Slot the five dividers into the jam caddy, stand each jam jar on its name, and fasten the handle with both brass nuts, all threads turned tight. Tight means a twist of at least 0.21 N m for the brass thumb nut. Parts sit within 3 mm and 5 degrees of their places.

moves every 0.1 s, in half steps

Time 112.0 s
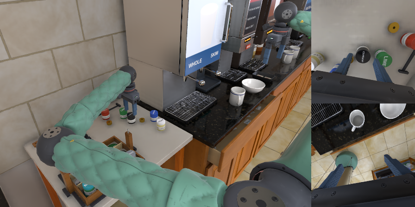C532 R637598502500600500581500558110e744591456 L461662488500600500428500570056e424608366

L501524497
L500530496
L498524496
L498514496
hold
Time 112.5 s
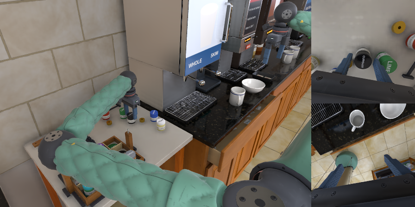C532 R637598502500600500581500558110e744591457 L461668488500600500428500570056e424612366

hold
hold
L501498497502500499481
hold
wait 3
L499496498500500500493
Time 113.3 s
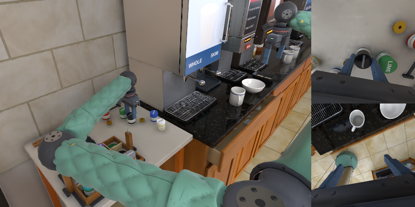C532 R637598502500600500581500558110e744591457 L461668488500600500428500570042e424612366

hold
L498496496500500500504
L500496496
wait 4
L500488496
L498478492
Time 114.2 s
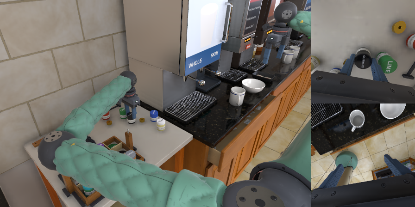C532 R637598502500600500581500558110e744591457 L461668488500600500428500570042e424612366

L497464472
L496452448
L493436419e470472445
L491424397
L491418384
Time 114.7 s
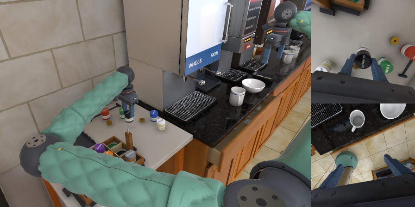C532 R637598502500600500581500558110e744590456 L459655473500600501428499569042e417606353

L492422381
L491418384
Re496490504 L490420386e475466414
L493424387
L494434394
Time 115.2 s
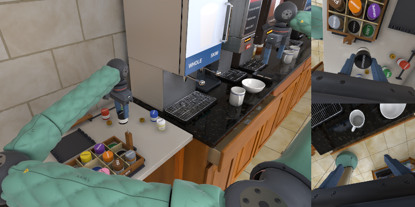C532 R637598502500600500581500558110e744591456 L458635444500600501428499570042e409598328

L493460405
L493496423
L495548440
L495586455e496536462
L497600472e498538474
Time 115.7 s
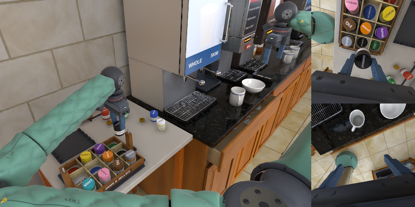C532 R637598502500600500581500558110e744591457 L456640426500600500428500570042e406600311

L499590485
L501562493
L499542494
L498516496
hold
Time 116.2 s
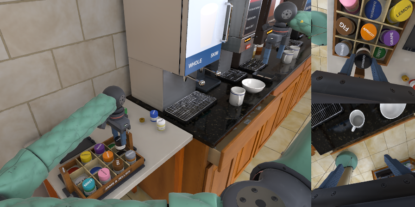C532 R637598502500600500581500558110e744591456 L456656424500600500428500570042e406606308

hold
L501514497
L501530497
L501540497
L499538498
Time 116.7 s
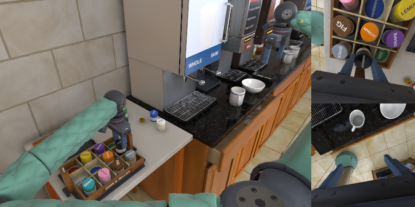C532 R637598502500600500581500558110e744590456 L456661424500600500428500570042e407609308

L499530498
L500518496
hold
hold
L499498498
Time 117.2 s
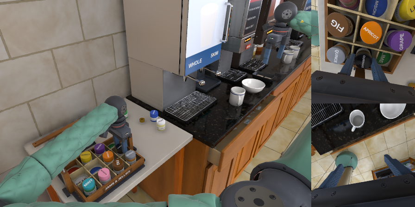C532 R637598502500600500581500558110e744591456 L456666424500600500428500570042e407611308

hold
hold
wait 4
L499500498500500500514
hold
hold
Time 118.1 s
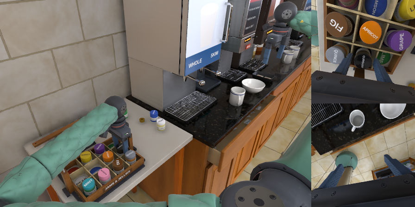C532 R637598502500600500581500558110e744590456 L456666424500600500428500570056e407611308

hold
L501490497
L501480497
L511470508e500488522
L527466527e503486550
L552472554e508496583
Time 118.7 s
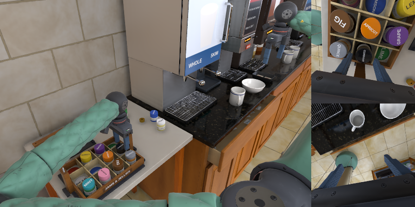C532 R637598502500600500581500558110e744590456 L458661427500600500428500570056e407609312

L576486580e518506621
L593496596e527510639
L598502601e538514647
L595500600e544508641
L597504599
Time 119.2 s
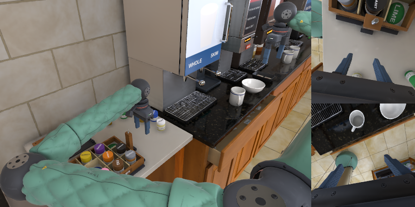C532 R637598503500600500581500558110e744590456 L481661451500600499428501569056e414610344

L592502595
L581502580
L562500561
L541500542e535504561
L520498521e519496533
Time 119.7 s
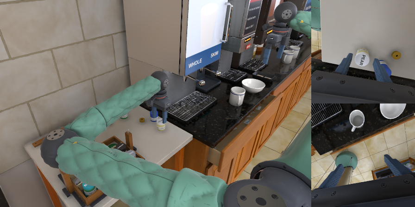C532 R637598502500600500581500558110e744590457 L499662471500600499428500569056e425612368

Le512500519
hold
hold
hold
L501512497
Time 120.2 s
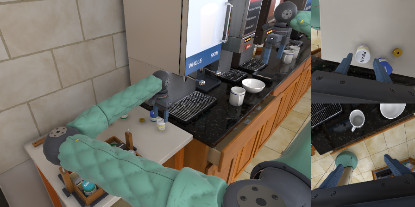C532 R637598502500600500581500558110e744590456 L500662472500600500428500570056e426611370

L501524497
L500530496
L500526496
L500514496
hold
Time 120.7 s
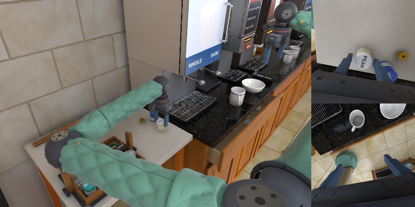C532 R637598502500600500581500558110e744590456 L501668472500600500428500570056e426615369

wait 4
L499496498
hold
hold
hold
L501498497500500500481
hold
hold
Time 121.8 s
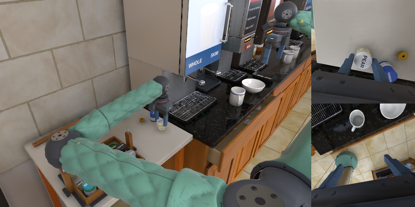C532 R637598502500600500581500558110e744590456 L501668472500600500428500570043e426615369

hold
hold
L498496496501500502492
hold
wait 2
L501482497
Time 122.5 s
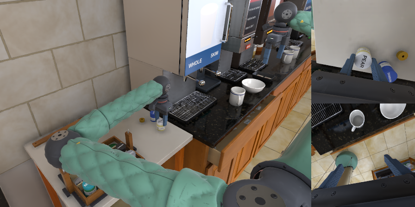C532 R637598502500600500581500558110e744590456 L501668472499600500428500570042e426615369

L501460497
L497424495
L493392490e498452505
L484372481e490436494
L473366469e487436484
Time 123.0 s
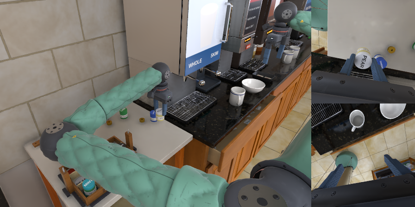C532 R637598502500600500581500558110e744590456 L499648471499600500428499570042e425604368

Re495494507 L457386450e476450461
L441416436e467466438
L422462416499500498500e461490417
L408480405
L400498394
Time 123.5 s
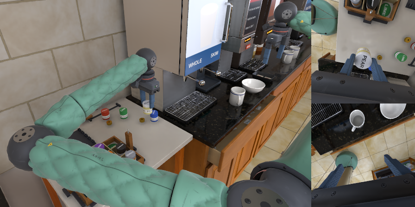C532 R637598502500600500581500558110e744591457 L483630453500600500428500570042e415596348

L401498391
L401500393e468506373
L402500395e474500372
L402500395
L402500395
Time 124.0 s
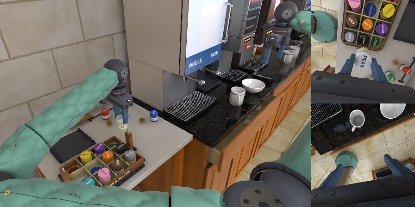C532 R637598502500600500581500558110e744591456 L457631426500600500428500570042e406598312

L399500392
L399502392e502500371
L400504394
L404510398
L420538412
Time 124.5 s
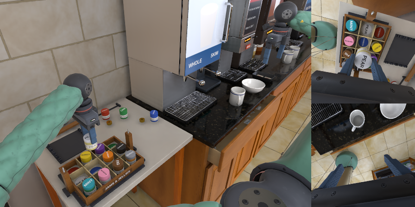C532 R637598502500600500581500558110e744591456 L432633399500600500428500570042e408599277

L435568429
L457590454
L477592476e507520474
L490572489e502510495
L499546494e500508504
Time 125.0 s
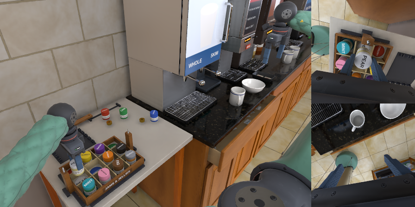C532 R636597502500600500581500558110e744590457 L421653389500600500428500570042e411603263

L501518497
hold
hold
hold
L502496499
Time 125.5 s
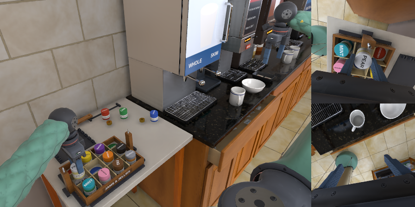C532 R637598502500600500581500558110e744591457 L421656388500600500428500570042e411603262

hold
L502496499
L502496499
hold
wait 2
L502514499
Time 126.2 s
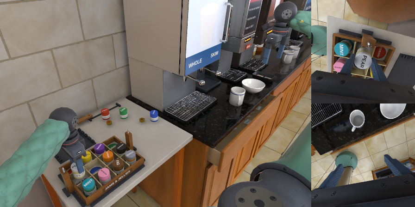C532 R637598502500600500581500558110e744591457 L422656389500600500428500570042e411603263

L502530499
L501540497
L498540496
L501532497
L501520497
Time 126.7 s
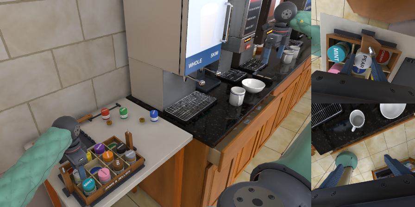C532 R637598502500600500581500558110e744591457 L422665389500600500428500570042e411606263

hold
hold
hold
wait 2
L498500496
hold
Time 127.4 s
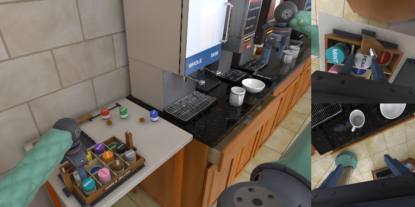C532 R637598502500600500581500558110e744591457 L421666389500600500428500570042e411606263

hold
hold
L501500497500500500514
hold
hold
hold
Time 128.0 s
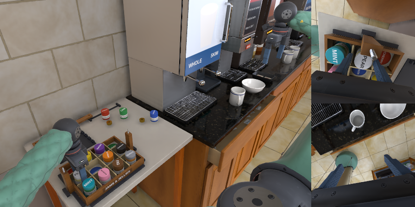C532 R637598502500600500581500558110e744591457 L421666389500600500428500570056e411606263

L499490498
L499478498
L501464511
L503452532
L503456568e480498581
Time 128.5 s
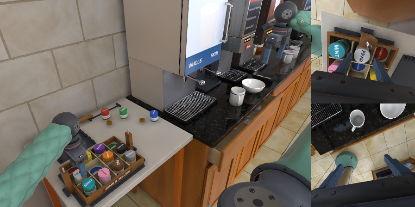C532 R637597502500600500581500558110e744591456 L422660392500600500428500570056e410606266

L501472605e477504619
L502490633e478512643
L503500644e485514657
L504504641e494516648
L506504640e502512651
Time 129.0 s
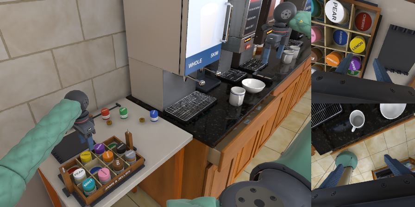C532 R636598503500600500581500558110e744591457 L422658424501600499428501570056e406607299

L505504640
L504504641
L502506642
L501506645e536504652
L502506642
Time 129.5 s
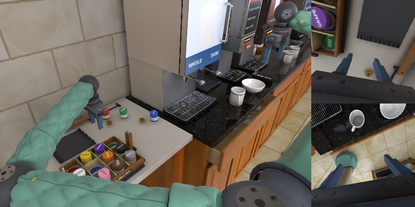C532 R637598502500600500581500558110e744591456 L423660461501600499428501570056e411609335

L502504642
L502506633
L499502614
L500502589e556498606
L499500556
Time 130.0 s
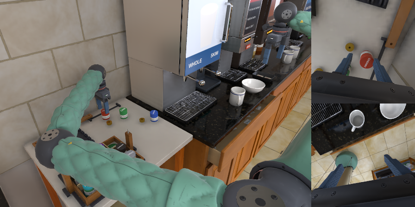C532 R637598502500600500581500558110e744591456 L424661494501600499428501570056e424609367

L496498527
L496498509
hold
hold
hold
